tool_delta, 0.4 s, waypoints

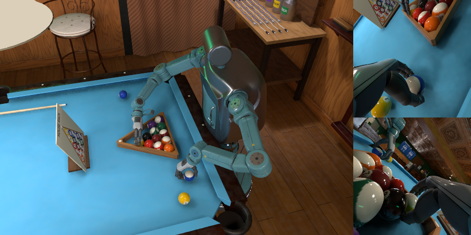R -198 1272 1157, 0 86 -50, 1 -50 -86, 55, tips 15 11 124, 22 81 125, 4 81 125. L 74 1275 927, 30 95 -2, 95 -31 -7, 54, tips 15 -12 125, 22 -81 125, 4 -80 126. Base. Camera 2063, 1 68 73, 100 -1 0

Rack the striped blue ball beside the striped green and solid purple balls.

R500506466501501500509t500496500i500505500m500505500 L500500500500500500484t501489499i499507499m500503499 B500500500
